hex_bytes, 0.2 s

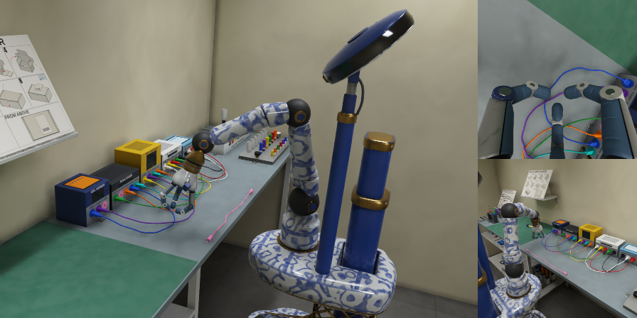R -171 691 1407, -36 92 -17, -86 -26 44, 24, tips 0 -20 133, 17 10 133, -17 10 132. Base. Camera 1573, 3 33 94, 100 -8 0

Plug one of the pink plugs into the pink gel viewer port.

7825DA74F9028B65B7D46800800800800800800800800800800800800
